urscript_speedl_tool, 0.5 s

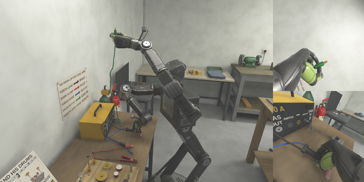R -16 892 1296, -36 93 -5, -12 0 99, 13, tips 14 32 124, 20 61 125, 4 60 125, -13 61 120, -27 59 109. L -136 106 1176, -57 -29 77, 81 -1 59, 2, tips 18 -33 107, 19 -55 108, 7 -45 62, -10 -43 56, -22 -42 51. Base. Camera 947, 0 38 92, 100 -1 0

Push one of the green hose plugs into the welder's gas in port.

speedl(in_tool([-0.057, -0.085, -0.006, -0.11, -0.37, 0.39]), a=5) # right
rq_move(255) # right
set_thumb([0.000, 0.000, 0.000]) # right
set_index([0.000, 0.000, 0.000]) # right
set_middle([0.000, 0.000, 0.000]) # right
set_ring([0.000, 0.000, 0.000]) # right
set_little([0.000, 0.000, 0.000]) # right
speedl(in_tool([0.000, -0.001, -0.001, 0.00, 0.00, 0.00]), a=5) # left
rq_move(255) # left
set_thumb([0.000, 0.000, 0.000]) # left
set_index([0.000, 0.000, 0.000]) # left
set_middle([0.000, 0.000, 0.000]) # left
set_ring([0.000, 0.000, 0.000]) # left
set_little([0.000, 0.000, 0.000]) # left
set_base([0.000, 0.000, 0.000])
